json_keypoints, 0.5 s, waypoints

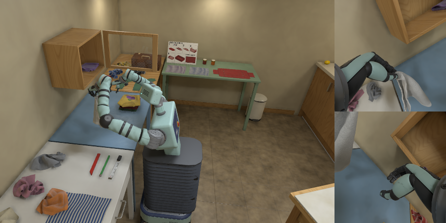R 516 -303 302, 21 1 -98, 98 8 21, 34, tips 13 16 104, 17 63 105, 4 63 105. L 582 -62 387, 10 -32 -94, -99 -3 -10, 0, tips 14 -31 106, 18 -44 106, 7 -43 106. Base. Camera -49 1387 1227, 6 -84 -54, -99 -10 5
{"right": {"points": [491.3, -304.2, 419.0, 489.9, -304.6, 296.0, 542.6, -300.5, 307.2], "thumb": [12.9, 16.1, 104.2], "index": [17.5, 62.6, 104.9], "middle": [3.9, 62.7, 105.5]}, "left": {"points": [569.9, -23.5, 500.3, 572.3, -62.6, 386.4, 592.2, -61.9, 388.3], "thumb": [13.5, -31.2, 105.6], "index": [17.7, -43.6, 105.9], "middle": [7.2, -43.4, 106.2]}, "base": [0.0, 0.0, 0.000]}

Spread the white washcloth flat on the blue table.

{"right": {"points": [491.3, -304.3, 419.1, 489.8, -304.6, 296.1, 542.6, -300.5, 307.3], "thumb": [12.8, 16.6, 104.4], "index": [17.5, 63.3, 105.3], "middle": [3.9, 63.1, 105.5]}, "left": {"points": [573.4, -20.2, 521.8, 575.0, -61.4, 408.7, 594.9, -60.7, 410.5], "thumb": [16.3, -62.6, 90.5], "index": [15.7, -22.8, 96.0], "middle": [4.1, -32.4, 100.1]}}
